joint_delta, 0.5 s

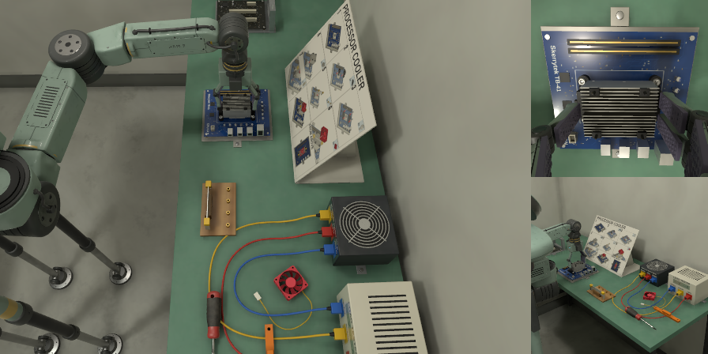R joints -85 97 86 84 -97 -95 91, 647 396 862, 0 0 -100, 100 0 0, 88. Torso joints 609. Camera 668 -338 1745, 5 48 -87, 100 -4 3

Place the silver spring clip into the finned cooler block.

R476556445606432465408460
